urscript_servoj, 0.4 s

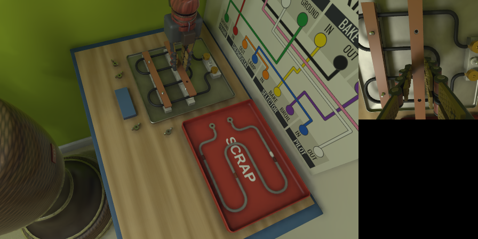R joints -13 26 30 78 0 45 99, 653 143 86, 1 0 -100, 100 8 1, 21. Torso joints 261. Camera 473 -305 651, 19 41 -89, 95 -30 7
servoj([-0.2256, 0.4468, 0.5269, 1.3683, -0.0046, 0.7861, 1.7196])
rq_move(214)
set_torso([0.261])

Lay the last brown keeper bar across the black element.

servoj([-0.2253, 0.4508, 0.5299, 1.3683, -0.0038, 0.7797, 1.7193])
rq_move(229)
